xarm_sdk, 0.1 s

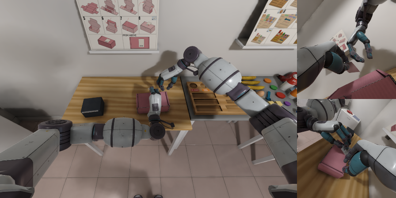R 679 -113 142, 0 6 -100, -9 99 6, 15, tips 22 41 153, 30 75 155, 6 76 154. L 630 -33 145, 92 10 -38, -38 -4 -92, 0, tips 22 -54 152, 29 -69 154, 6 -69 153. Base. Head 0 52. Camera 133 0 719, 62 0 -79, 0 -100 0
right.set_servo_cartesian([679.1, -112.7, 141.8, 176.8, 0.3, -174.7])
right.set_gripper_position(105)
right.move_thumb(21.7, 40.5, 153.2)
right.move_index(29.7, 75.5, 154.6)
right.move_middle(5.6, 75.8, 154.4)
left.set_servo_cartesian([630.0, -33.1, 144.8, -112.5, 0.1, -83.8])
left.set_gripper_position(0)
left.move_thumb(21.6, -54.3, 151.8)
left.move_index(29.3, -69.2, 153.7)
left.move_middle(6.0, -69.4, 152.9)
base.move(0.0, 0.0, 0.0)
head.move(0.0, 52.0)

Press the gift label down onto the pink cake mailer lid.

right.set_servo_cartesian([679.2, -112.6, 142.4, 176.8, 0.4, -174.7])
right.move_index(29.7, 75.9, 154.7)
right.move_middle(5.6, 75.2, 154.3)
left.set_servo_cartesian([632.7, -45.5, 141.7, -112.5, 0.1, -84.1])
left.move_thumb(22.5, -59.9, 149.8)
left.move_index(29.5, -64.8, 152.4)
left.move_middle(6.3, -67.8, 152.2)
base.move(-0.2, 0.0, 0.0)
head.move(-0.1, 52.0)
